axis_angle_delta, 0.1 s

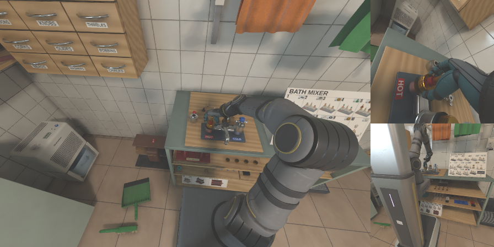R 485 74 852, 0 0 -100, 60 80 0, 38, tips 7 13 104, 19 63 105, 3 63 106. Base. Camera 16 166 1406, 63 6 -77, 9 -100 0

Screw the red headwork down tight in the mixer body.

position: -0.1 0.0 0.0; rotation: -0.22 -0.09 -0.97 0.1; gripper: 4.0; thumb: 0.1 -0.1 0.0; index: 0.0 0.2 0.0; middle: 0.0 0.1 -0.1
base: 0.0 0.0 0.0
